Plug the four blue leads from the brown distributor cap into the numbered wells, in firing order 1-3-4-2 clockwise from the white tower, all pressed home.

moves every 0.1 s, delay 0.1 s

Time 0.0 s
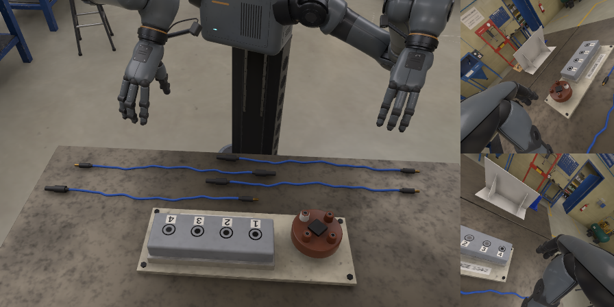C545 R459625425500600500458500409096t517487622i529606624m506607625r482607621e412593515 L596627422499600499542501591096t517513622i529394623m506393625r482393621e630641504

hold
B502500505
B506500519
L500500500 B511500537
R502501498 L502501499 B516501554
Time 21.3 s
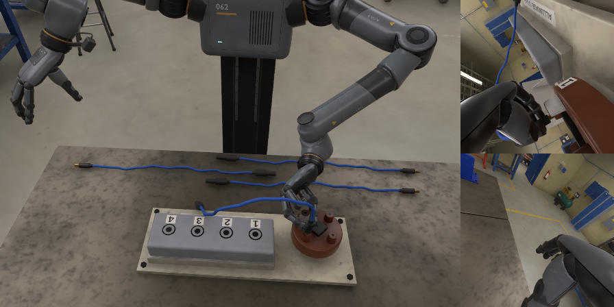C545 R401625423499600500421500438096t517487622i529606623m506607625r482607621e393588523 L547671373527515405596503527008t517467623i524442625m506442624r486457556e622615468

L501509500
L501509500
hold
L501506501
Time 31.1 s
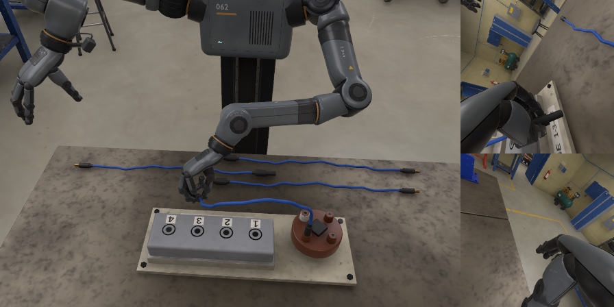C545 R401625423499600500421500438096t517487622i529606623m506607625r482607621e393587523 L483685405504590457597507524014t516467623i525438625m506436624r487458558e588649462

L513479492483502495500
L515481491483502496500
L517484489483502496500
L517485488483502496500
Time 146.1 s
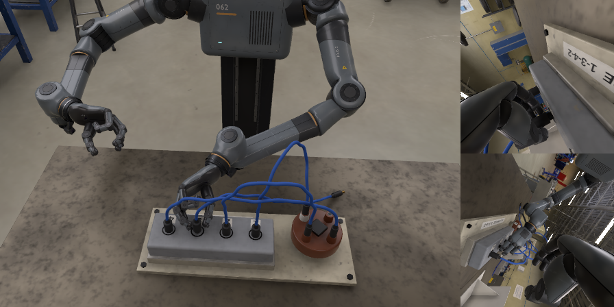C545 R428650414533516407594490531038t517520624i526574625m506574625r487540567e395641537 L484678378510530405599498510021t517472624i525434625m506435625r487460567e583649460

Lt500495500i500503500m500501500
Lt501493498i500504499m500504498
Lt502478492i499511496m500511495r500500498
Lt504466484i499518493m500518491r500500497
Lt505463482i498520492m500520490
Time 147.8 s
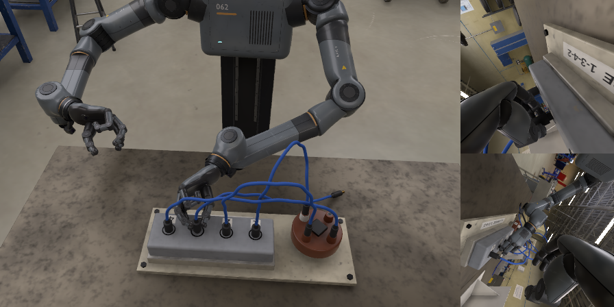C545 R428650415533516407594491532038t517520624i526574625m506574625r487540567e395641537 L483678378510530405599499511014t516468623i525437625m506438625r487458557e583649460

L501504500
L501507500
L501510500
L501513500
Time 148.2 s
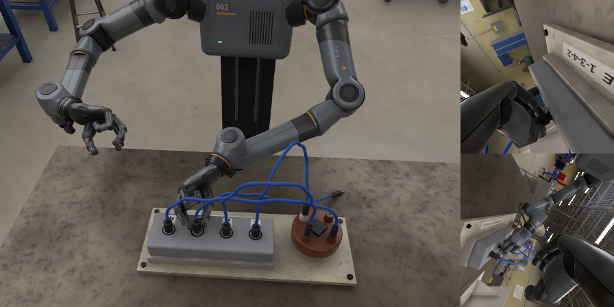C545 R428650415533516407594491532038t517520624i526574625m506574625r487540567e395641537 L483678378510530405599499510014t515468623i525437625m506438625r486458556e583650461

L501516499
L501517499
L501516500t508463482
L501514500t507463481
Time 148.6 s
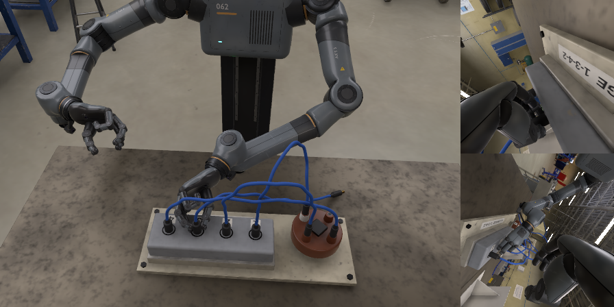C545 R428650415533516407594491531038t517520624i526574625m506574625r487540567e395641537 L483680378510529405599499510014t514468623i525437625m506438625r486458556e582651461

hold
hold
L502509500
L502504500
L502499500
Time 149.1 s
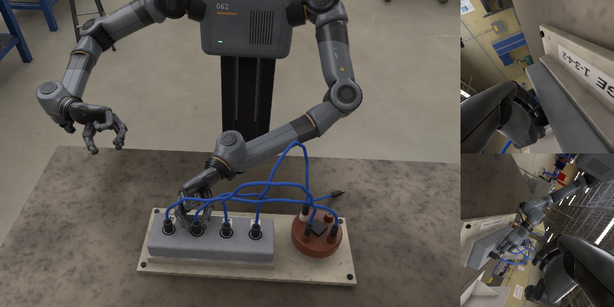C545 R428650415533516407594491532038t517520624i526574625m506574625r487540567e395641537 L483680378510529405599499510014t514468623i525437625m506438625r486458556e582651462

L501496500
L501496500
L501496500
hold
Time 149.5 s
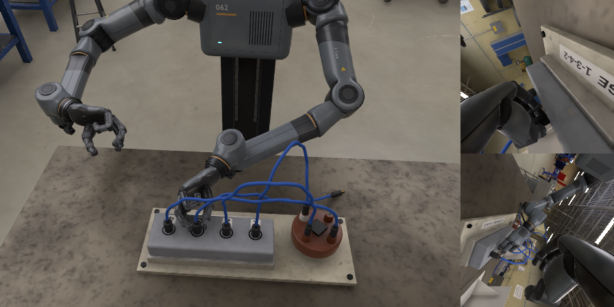C545 R428650414533516407594490531038t517520624i526574625m506574625r487540567e395641537 L483680378510531405599498510014t516468623i525437625m506438625r486458556e583650461

hold
L500495500
L500494500
Lt504463482
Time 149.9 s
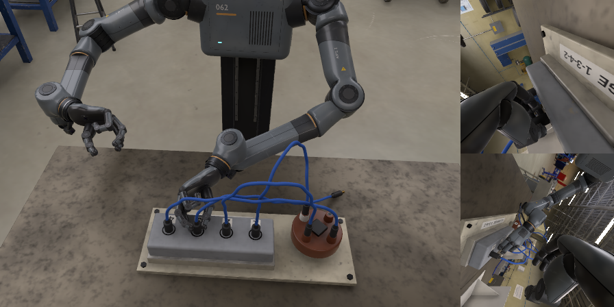C545 R428650414533516407594490531038t517520624i526574625m506574625r487540567e395641537 L483680378510531406599498510014t517468623i525437625m506438625r486458556e583650461

hold
hold
hold
Lt501480493i499511497m500510496
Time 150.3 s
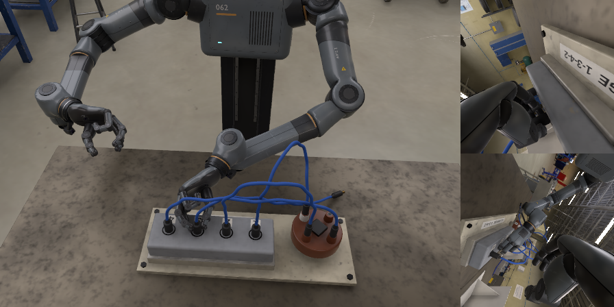C545 R428650414533516407594490531038t517520624i526574625m506574625r487540567e395641537 L483680378511531406599498510014t517468623i525437625m506438625r486458556e583650461

L501496500t500501500i500501500m500501500
Li500499500m500499500
L501496503t500501500i500499500m500499500
L499494518t499501499i500498499m500498499
L499490533501501500500t500502500i500498500m500497500e512498502
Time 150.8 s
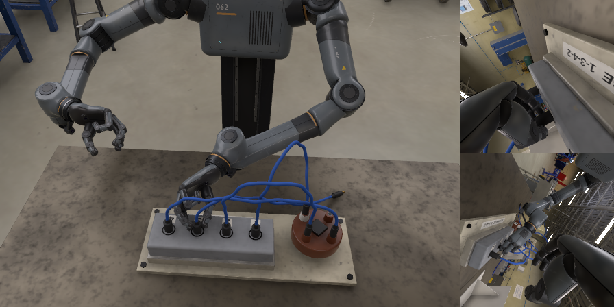C545 R428650414533516407594490532038t517520624i526574625m506574625r487540567e395641537 L484678379511530405599498511018t517470623i525434625m506437625r486458556e583650461

L508482536501503499500t500508500i501493500m500492500r500501504e525491501
L519477531503506499500r500502506
L526480521506510499500r500502508
L529484511508513499500
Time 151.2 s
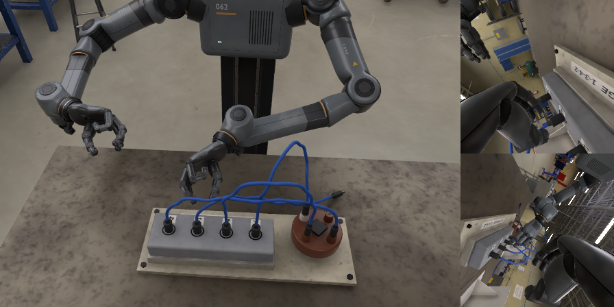C545 R428650415533516407594490532038t517520624i526574625m506574625r487540567e395641537 L488670393504533406600497503031t517477623i526429625m506430625r487459561e593646461

L534488508509515499500r500500504
L540491510510515499500
L546498511511514498500r500500502
L549506510512513497500
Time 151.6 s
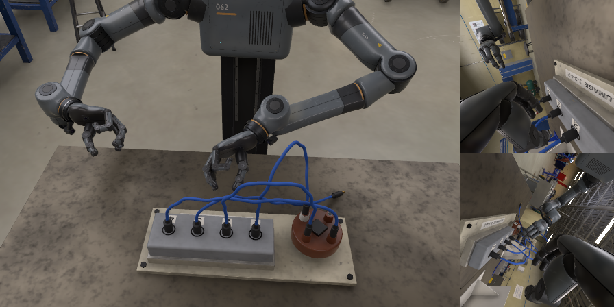C545 R428650414533516407594490532038t517520624i526574625m506574625r487540567e395641537 L502665398485545412598496481033t517478623i526428625m506429625r487460566e613631465

L550509509513513497500
L549509509514512496500
L548508508513511496500
L548507507512510496500e499442508
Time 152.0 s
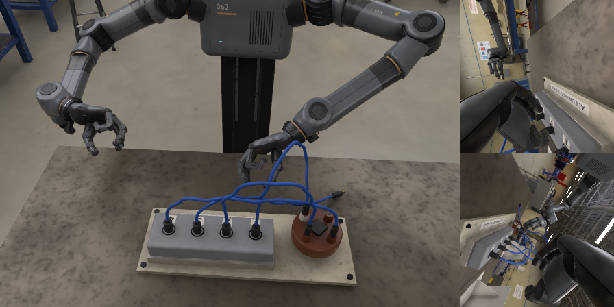C545 R428650414533516407594491532038t517520624i526574625m506574625r487540567e395641537 L522669403472560425592496462033t517478623i526428625m506429625r487460567e626607472

L550508506512511494500e496455507
L552510507513511493500e497471506
L553510507513511492500e500485506
L552508508513511491500e504496507
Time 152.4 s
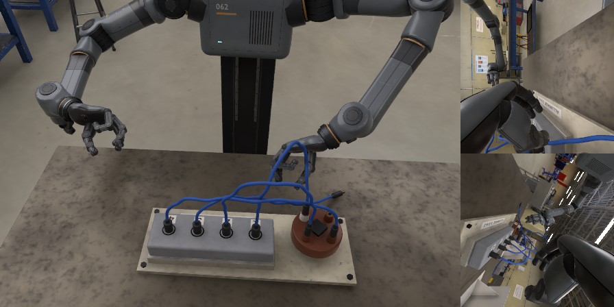C545 R428650414533516407594490531038t517520624i526574625m506574625r487540567e395641537 L543673406467574441585496447033t517478623i526428625m506429625r487460567e626589476

L550503508514511491500e505503506
L548497508514511491500e505507504
L546496507514511492500
L543498506514510492500
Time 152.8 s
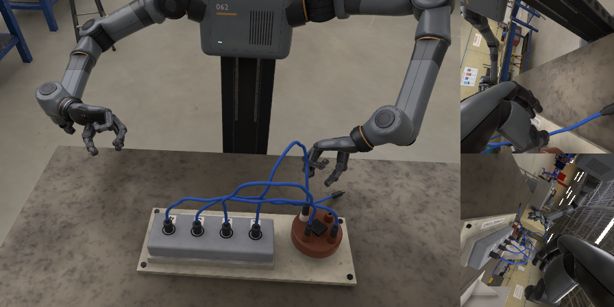C545 R428650414533516407594491532038t517520624i526574625m506574625r487540567e395641537 L564674411468586461574497433033t517478623i526428625m506429625r487460567e628589479

L538505504514511492500e493507488
L533514504514511492500
L525526503512510493500
L516534501509508495500
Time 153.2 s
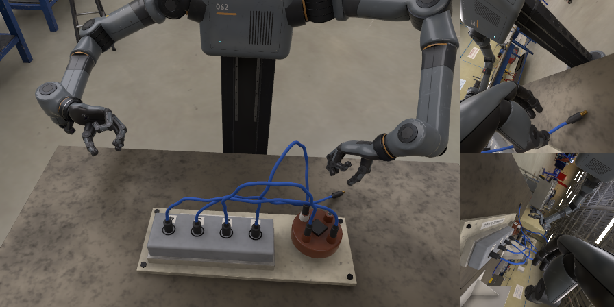C545 R428650414533516407594491531038t517520624i526574625m506574625r487540567e395641537 L579678413474595483563503422033t517478623i526428625m506429625r487460567e626592474

L508534501505504497500
L503528501502501498500
L501517501
hold
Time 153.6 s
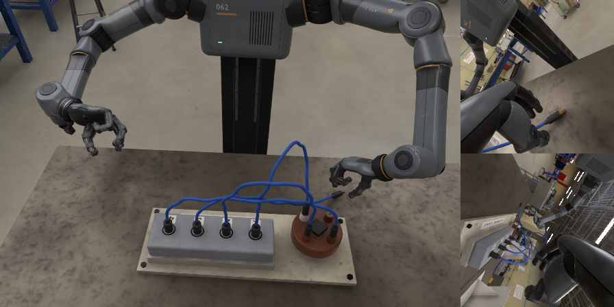C545 R428650414533516407594491531038t517520624i526574625m506574625r487540567e395641537 L582691414476597491558507419033t517478623i526428625m506429625r487460567e621599467

L500500500
hold
L500500500
L498504504501502498500
L496509509503503496500
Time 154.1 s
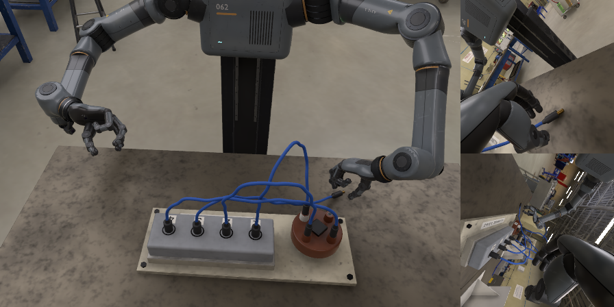C545 R428650414533516407594491531038t517520624i526574625m506574625r487540567e395641537 L582692414477597491558506419033t517478623i526428625m506429625r487460567e621600467

L495513510504503494500e496508495
L497514507504503494500e494508494
L499514504503502496500e493508493
L499511502
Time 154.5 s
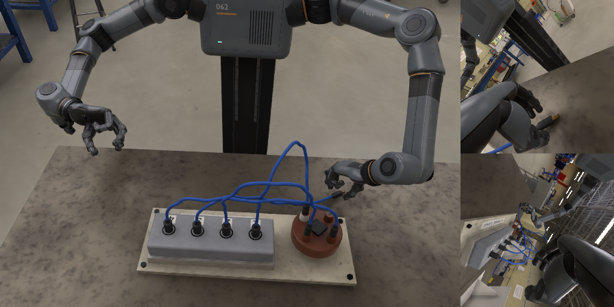C545 R428650415533516407594490532038t517520624i526574625m506574625r487540567e395641537 L580698418484599497555506417033t517478623i526428625m506429625r487460567e619603465

L499509501
L500508501
L501505500
hold
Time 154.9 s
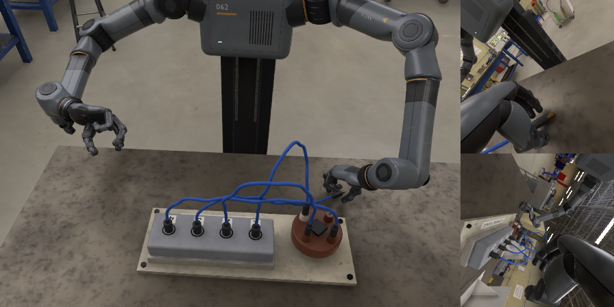C545 R428650415533516407594491531038t517520624i526574625m506574625r487540567e395641537 L580701418485599498555506417033t517478623i526428625m506429625r487460567e617605463

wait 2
Lt500496500i499507499m500505499
Lm500506499
Lm500505500
Lt500497500i500505500m500504500
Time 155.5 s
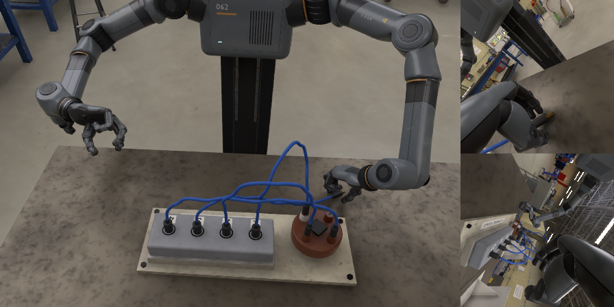C545 R428650414533516407594491531038t517520624i526574625m506574625r487540567e395641537 L580702418485599498555506417027t517475623i525433625m506432624r487460567e617605463

Lt499497500m500504500
Lt499497500i500504500m500505500
Lt500496500i500505500m500505500
Lt500496500i500505500m500505500
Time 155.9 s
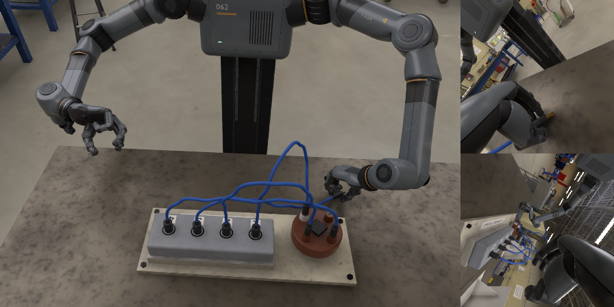C545 R428650414533516407594490531038t517520624i526574625m506574625r487540567e395641537 L580702418485599498555506417018t517472623i525437625m506437624r487460567e617605463

Lt500496500i500505500m500505500
Lt500501500i500499500m500505500
Lt501489497i500506498m500504498r500500499
Lt503474491i499513495m500510494r500500497
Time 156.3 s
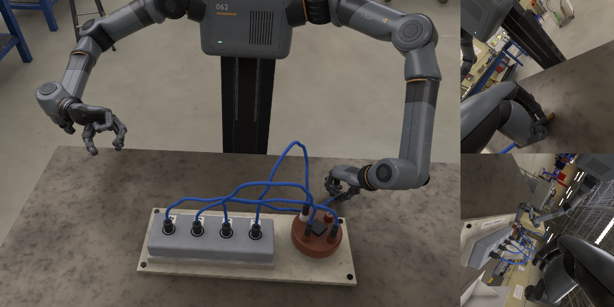C545 R428650415533516407594490532038t517520624i526574625m506574625r487540567e395641537 L580701418485599498555506417013t517471624i525441625m506442625r487460567e617605463

Lt505462482i498520491m500515490
Lt505463482m500517490r500500497
Lt505463482i498521491m500518490r500500497
Lr500500497
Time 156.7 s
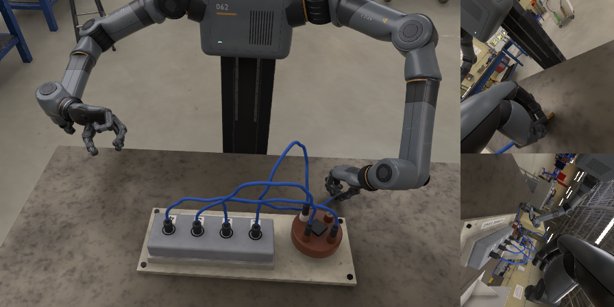C545 R428650414533516407594491531038t517520624i526574625m506574625r487540567e395641537 L580702418485599498555506417009t516467623i525441624m506442624r487460564e617605463

Lr500500497
Lt506464482r500500497
hold
L500497500r500499497
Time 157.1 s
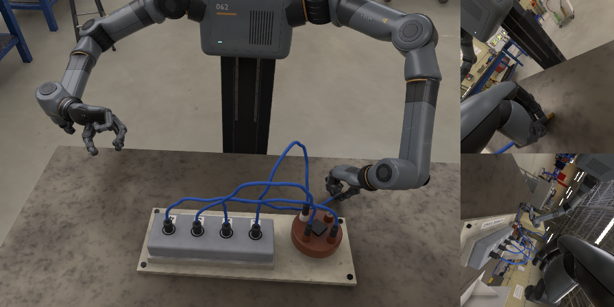C545 R428650414533516407594491532038t517520624i526574625m506574625r487540567e395641537 L580701418485599498555506417009t516467623i525442625m506442624r487460560e617605463

L500488500
L500478500499499501500
L500471500497498504500
L500470500495496508500r500498499
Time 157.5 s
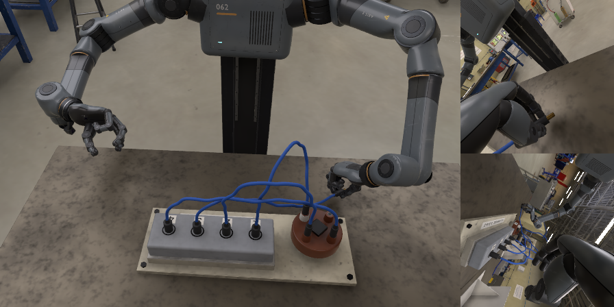C545 R428650414533516407594490531038t517520624i526574625m506574625r487540567e395641537 L580697418485599497556506417009t516467623i525441625m506442624r487459557e619602465

L501474500492493511500
L501478498490492513500
L501481496490492514500
L500482495489491513500
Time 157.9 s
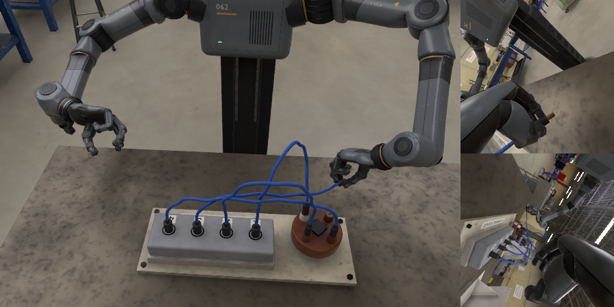C545 R428650414533516407594490532038t517520624i526574625m506574625r487540567e395641537 L580685417471594484562505422009t516467623i525441625m506442624r486457556e627597475

L499483494488491512500
L498483493488492512500
L497484491488492512500
L497486489487491512500
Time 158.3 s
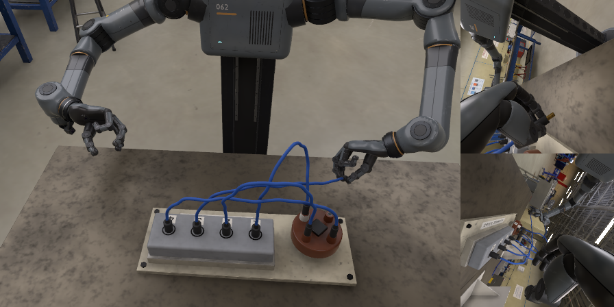C545 R428650414533516407594490532038t517520624i526574625m506574625r487540567e395641537 L579677414458583464570505429009t516467623i525442625m506442624r486457556e634596485

L497487488487491511500
L497488488486491511500
L496489488486492510500
L496489487486492510500
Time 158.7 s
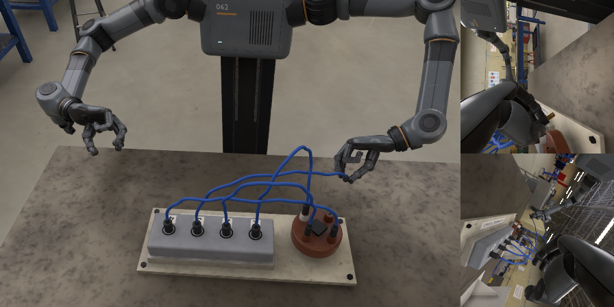C545 R428650414533516407594490532038t517520624i526574625m506574625r487540567e395641537 L578671408451567444578505438009t516467623i525442625m506442624r486457556e637596492

L496489486485491509500
L495490486485491509500
L493491486485491508500
L492492485484491508500
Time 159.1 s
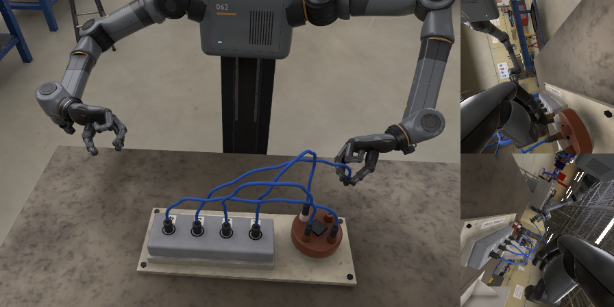C545 R428650414533516407594491532038t517520624i526574625m506574625r487540567e395641537 L576665401451546426585504447009t516467623i525442625m506442624r486457556e638596495

L491494483484491507500e499505495
L488497480486492506500
L483501477490495504500
L481506478495497502500
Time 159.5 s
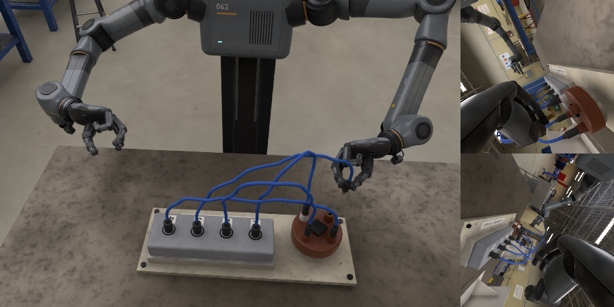C545 R428650415533516407594491532038t517520624i526574625m506574625r487540567e395641537 L572662393458523412590502457009t516467623i525442625m506442624r486457556e638599493

L483508481
L488508487
L494504495
L498501499
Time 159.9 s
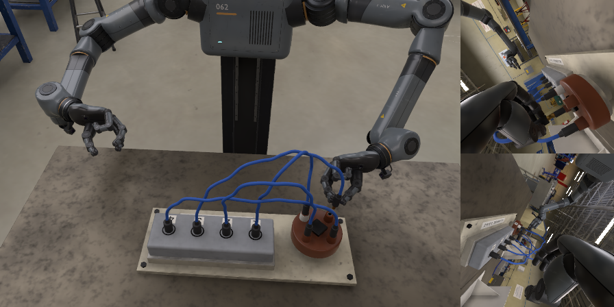C545 R428650414533516407594490531038t517520624i526574625m506574625r487540567e395641537 L565664385460518410591502459009t516467623i525442625m506442624r486457556e635604486

hold
hold
L500505503500500499500
L500510505
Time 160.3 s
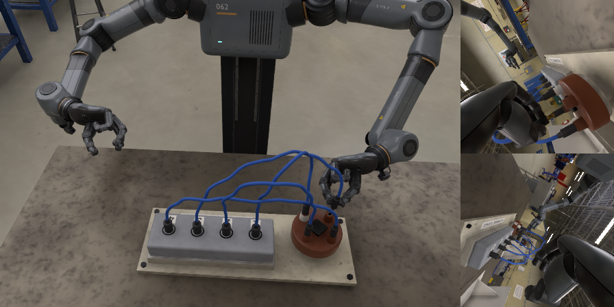C545 R428650415533516407594491531038t517520624i526574625m506574625r487540567e395641537 L565665385460518410591502459009t516467623i525442625m506442624r486457556e635605485

L500511505500500499500
L500509502
L500505501
Lt507464483
